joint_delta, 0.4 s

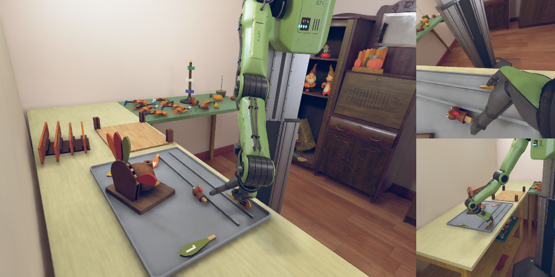R joints 29 5 35 -104 -108, 361 -266 52, -39 -61 -69, -53 76 -37, 68, tips 15 -12 123, 16 98 126, 7 43 74, -10 40 66. Torso joints 880. Base. Camera 998 -384 495, -92 7 -37, 5 100 6

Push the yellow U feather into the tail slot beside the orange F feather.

R498501501503501499t500500500i498501500m500500500r500500500 B500500500
